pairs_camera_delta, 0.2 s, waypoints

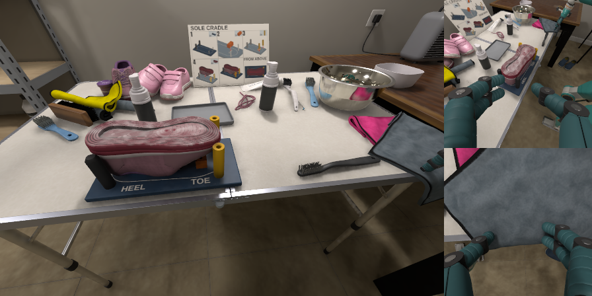R 499 36 376, -2 60 80, 99 -8 9, 71, tips 0 -45 146, 12 44 147, -12 44 147. L -334 -74 118, 68 14 72, 54 56 -63, 40, tips 0 29 146, 12 -28 147, -12 -28 146. Base. Head -6 41. Camera 296, 0 -75 -66

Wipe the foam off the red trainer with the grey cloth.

R: position x=+0 y=+0 z=+0 rotation rx=+0.6 ry=-0.5 rz=+0.0 grip=-1 thumb thumb_x=+0 thumb_y=+0 thumb_z=+0 index index_x=+0 index_y=+0 index_z=+0 middle middle_x=+0 middle_y=+0 middle_z=+0 | L: position x=+0 y=+0 z=+0 rotation rx=+0.0 ry=+0.2 rz=-0.2 grip=+1 thumb thumb_x=+0 thumb_y=+0 thumb_z=+0 index index_x=+0 index_y=+0 index_z=+0 middle middle_x=+0 middle_y=+0 middle_z=+0 | base forward=+1 left=+0 turn_left=+0.0 | head pan=-0.2 tilt=-0.7
